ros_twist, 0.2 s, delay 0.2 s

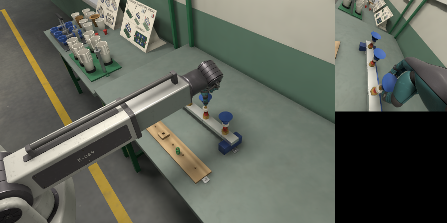R 707 267 169, -1 0 -100, 41 91 0, 33, tips 16 18 122, 24 70 123, 6 63 122, -8 28 64, -17 31 56. Base. Camera 396 -449 862, 14 71 -69, 94 -32 -13

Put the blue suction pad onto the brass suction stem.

twist: {linear: {x: 0.001, y: 0.002, z: -0.033}, angular: {x: 0.00, y: 0.00, z: 0.00}}
gripper: {position: 0.018}
thumb: {thumb_x: 0.000, thumb_y: 0.000, thumb_z: 0.000}
index: {index_x: 0.000, index_y: 0.000, index_z: 0.000}
middle: {middle_x: 0.000, middle_y: 0.000, middle_z: 0.000}
ring: {ring_x: 0.000, ring_y: 0.000, ring_z: 0.000}
little: {little_x: 0.000, little_y: 0.000, little_z: 0.000}
cmd_vel: {linear: {x: 0.000, y: 0.000}, angular: {z: 0.00}}
